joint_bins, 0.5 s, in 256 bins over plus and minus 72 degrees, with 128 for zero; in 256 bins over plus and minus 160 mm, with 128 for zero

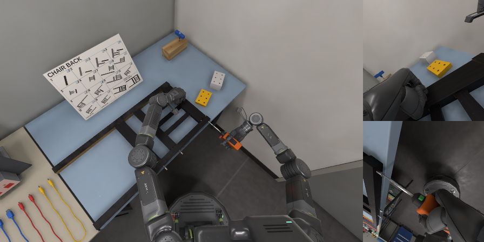R joints 67 30 -61 64 -67 96 -100, 476 -84 12, -62 78 -1, 6 3 -100, 0, tips 16 39 121, 21 56 122, 5 44 121, -12 48 119, -27 62 108. L joints 83 23 -70 38 117 -43 -52, 745 140 34, 21 -32 -92, -67 64 -37, 0, tips 21 -44 80, 17 -50 125, 6 -44 75, -10 -41 66, -22 -39 60. Torso joints 199. Base. Camera 182 221 930, 42 -7 -90, -2 -100 7

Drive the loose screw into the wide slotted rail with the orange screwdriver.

128 127 128 127 128 128 128 0 128 128 128 128 128 128 128 128 128 128 128 128 128 128 128 128 128 128 128 128 128 128 0 128 128 128 128 129 127 128 128 128 128 128 128 128 128 128 128 128 128 128
